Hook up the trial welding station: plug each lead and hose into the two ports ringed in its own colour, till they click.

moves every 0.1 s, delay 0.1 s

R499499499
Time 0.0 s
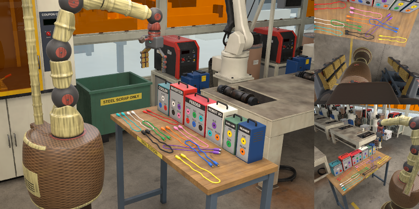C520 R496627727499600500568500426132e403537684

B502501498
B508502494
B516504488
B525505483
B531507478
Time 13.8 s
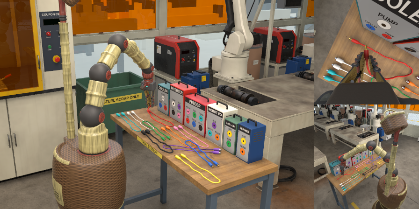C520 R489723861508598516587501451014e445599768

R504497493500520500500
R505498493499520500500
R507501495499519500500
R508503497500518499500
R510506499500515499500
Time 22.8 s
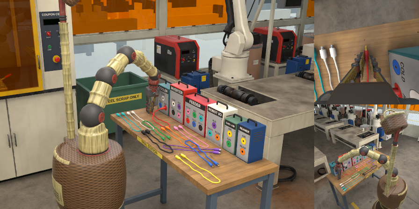C520 R487740879488598514590505543015e454619786

hold
hold
R500497498
R501487497
R503475495
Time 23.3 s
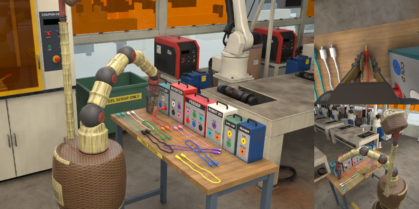C520 R487740879488598514590505543014e454619785

R503466494
R503468493
R502480496
hold
hold
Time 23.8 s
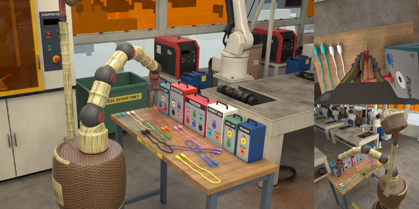C520 R488727877488598515590505543014e453613782

hold
hold
R499496498
R499496498
hold
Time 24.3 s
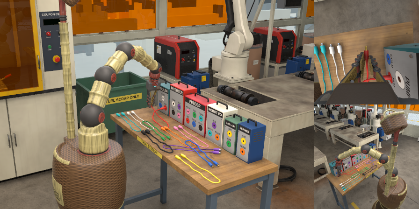C520 R488728877488598515590505543014e453613781

hold
hold
R499490498500501500500
R498481498500503500500
R498469497500506500500
R497462496500507500500
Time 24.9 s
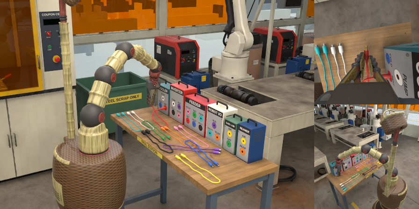C520 R488724877488598515591505542014e452611780

R497450497500509499500
R496444497499510499500
R495439497500511500500
R496440496500512500500
R497440496500512500500
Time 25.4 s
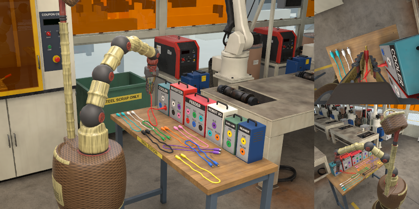C520 R486700876492598517596504526014e448602773

R497439496500512500500
R498441493499512500500
R500443489499512500500
R505451482500512500500
R511459475500513500500
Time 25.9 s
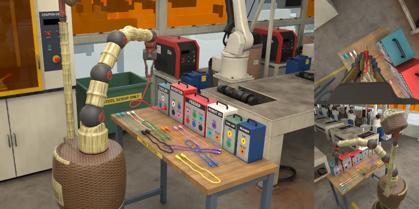C520 R486671874496598518600503505014e443594766

R518469466500513500500
R522478459500513500500
R526488454499512499500
R528493451499512499500
R530498449499511499500
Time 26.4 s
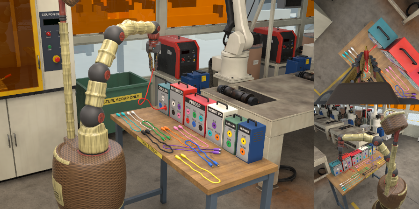C520 R495657857500598519598503482014e441585752

R530499448499511500500
R530499448499511500500
R530498449499512499500
R530500449499512499500
R529503450499512499500
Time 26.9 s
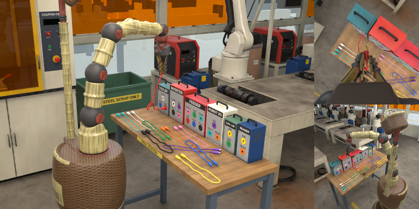C520 R510657831505598518593503463014e440580737

R526510454499512499500
R523517459499513499500
R518528465499513499500
R514537472499513499500
R508546479499512500500
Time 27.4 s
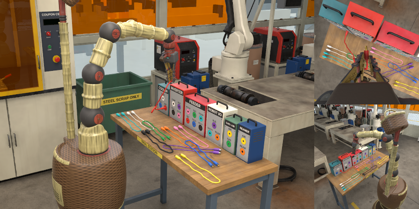C520 R523664809509598517582502443014e439578728

R505552485499512500500
R502555488499512499500
R501556490499512499500
R500555491500511499500
R502555492500510500500
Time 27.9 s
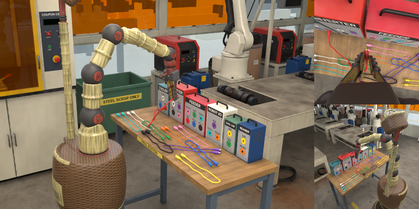C520 R526692802513598512568500426014e443582730

R504553494500510500500
R507551496500509500500
R510544500500507499500
R512536502500505499500
R514525505501503499500
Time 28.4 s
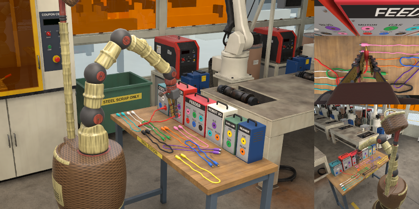C520 R529719800515598510555500416014e453589738

R514518506
R512509506
R509503504500500500500
R507498503
R504498501
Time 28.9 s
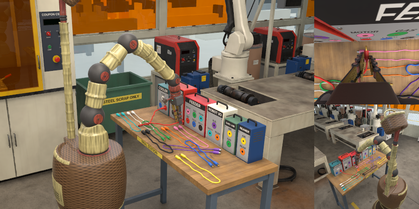C520 R535728803515598510552500415014e460594744

R502499500
hold
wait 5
R499499499
hold
hold
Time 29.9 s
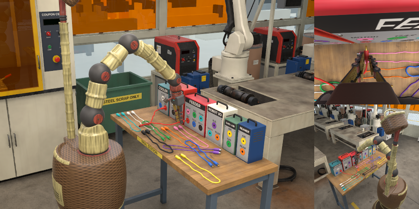C520 R537728804515598510552500415014e461595744

hold
R503499501
R506499502
R508499503
R507499503
R506498503500500499500
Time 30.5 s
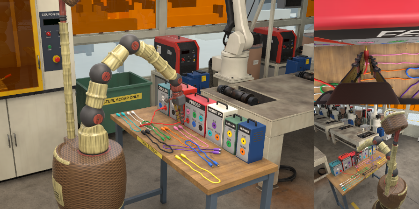C520 R539729805515598510552500415014e463596745

R505497502
R503498501
hold
R502498500
hold
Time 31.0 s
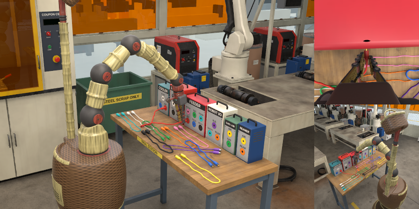C520 R540729806516598509552500415014e464597746

R503498501
R506497503501500499500
R511496506502500498500
R514495508502500497500
R515493508
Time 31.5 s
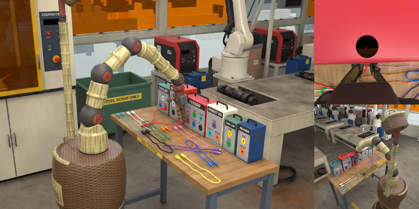C520 R542729807515598509552500415014e465598747

R516492509503500496500
R516491509
Re503496503
hold
R514491508503500495500
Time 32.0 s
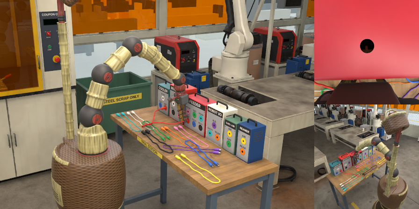C520 R543729808514599509552500415014e467599748

hold
R512492507
R505496502502500497500
R497499497501500499513
R495500496
hold
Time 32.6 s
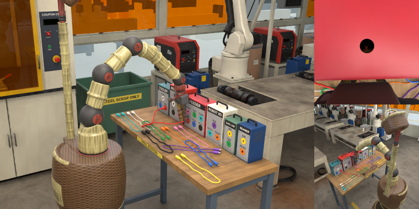C520 R543728808514599509553500415014e467598748

R496500496500501500500
hold
R499497498500500500500
R499498498
hold
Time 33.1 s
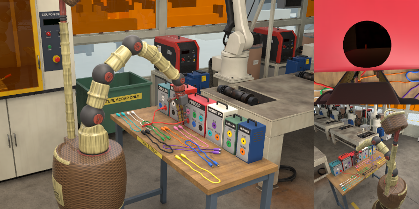C520 R542729807515599509552500415027e466597747

hold
hold
R493478493500501500500
R488460484500503500500
R490458470501509499500
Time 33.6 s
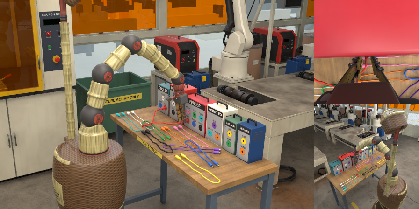C520 R541724806515599509551500414027e464596746

R496474457501515500500
R505489453500518501500
R510496454500520501500
R512499455500520501500
R513499455500520500500
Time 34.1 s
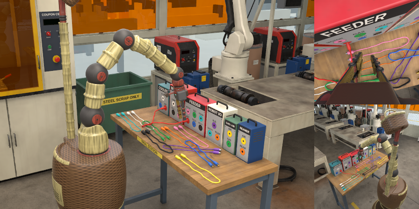C520 R541715785517598506526501403027e456588734

R514498454500520500500
R515498455500520500500
R516498455500519500500
R517498456500519499500
R517498456500520499500
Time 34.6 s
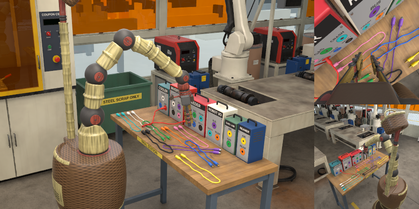C520 R548715762517598501491502400027e457587727

R516498456500520499500
R516498456500520500500
R516498456500519500500
R516498456500519499500
R516498456499519499500
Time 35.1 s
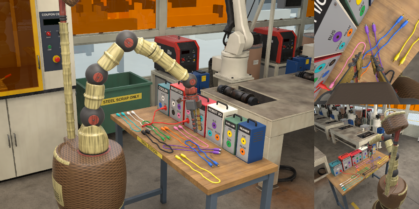C520 R557715740517598496458503410027e461587720

R516497457499520499500
R516497457500520499500
R516498457500520499500
R514498456500519500500
R515498457499519500500
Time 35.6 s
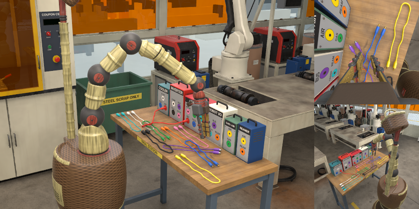C520 R566715718515598490429504430027e466589714

R514498457499519499500
R512498462499517499500
R509497468500514499500
R506497478500510499500
R503498486499507499500
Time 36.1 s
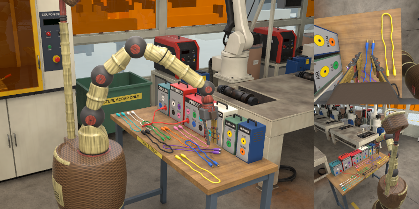C520 R572714698512598487412504454027e473592708

R500498494
R499498499
hold
hold
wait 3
R498498502
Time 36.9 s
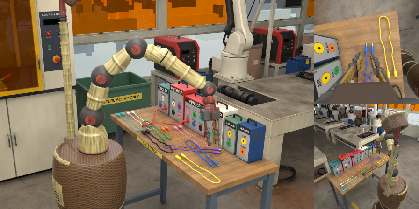C520 R573714696512598485410504457027e474593707

hold
hold
hold
R505514489504500502492
R511530479508501504500
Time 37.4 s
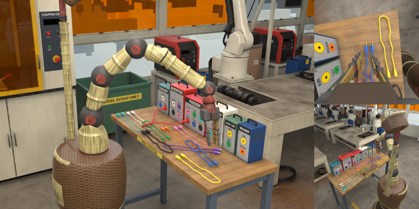C520 R573715696512598486410504457027e474593707

R515540473510501505500
R515537475509501503500
R508531484506501501500
R501524494502500500500
R498519500
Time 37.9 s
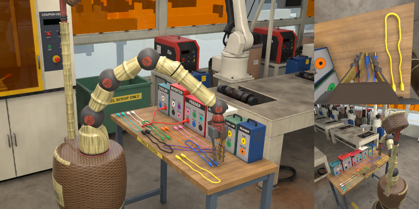C520 R580733685505600500409504459019e488605698

R498517501500500499505
R499511500
hold
hold
hold
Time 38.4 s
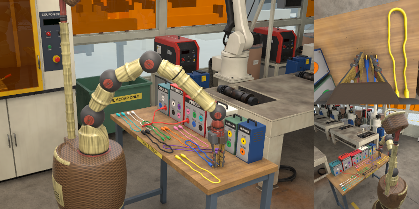C520 R580740685505600500409505459019e491608697

hold
hold
hold
R499498502
R496498508
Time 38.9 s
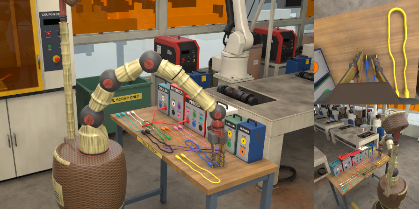C520 R580739685506600500409505459024e491608697

R492498514
R490498518
R491497517
R494498511
hold
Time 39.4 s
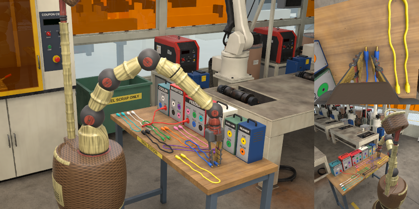C520 R576739692506600499409505459024e489606700

hold
hold
Re507501501
hold
hold
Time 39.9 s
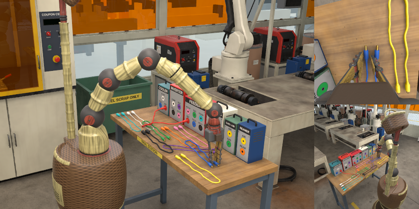C520 R576739693506600499409505459024e489606700

hold
R499499501496500498500
R499499502492500497500
R499499503490500496500
R499499502491500496500
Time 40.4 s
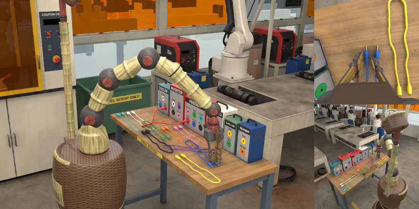C520 R576740693508599493409504459024e488605702

R499499501494500497500
hold
hold
R499500499500500500476
hold
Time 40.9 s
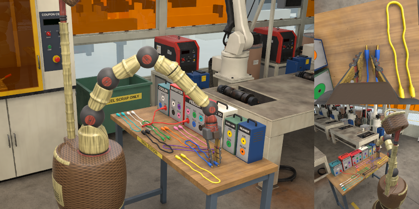C520 R577739693511598486409505459024e487604705

hold
hold
hold
hold
hold
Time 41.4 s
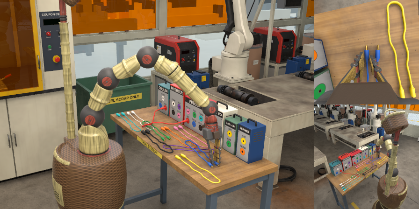C520 R577740693512598486409505459016e487604705

hold
hold
hold
hold
hold
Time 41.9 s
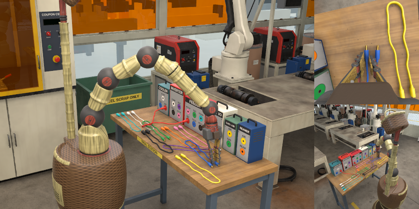C520 R577740693512598486409505459014e487604705

R498497500
R496488502
R496476503
R495467505500500500500
R495468505
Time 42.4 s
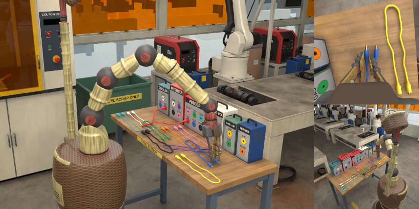C520 R576734694512598485409505459014e485602705

R497480503
R498492501
hold
hold
R498490500500499500500
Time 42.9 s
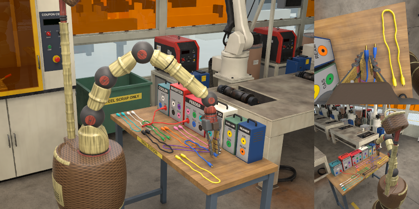C520 R575728695511598485409504459014e481598706

R498481501500497500500
R499470501500494500500
R499462501500492500500
R498452501500490500500
R498445502500488501500
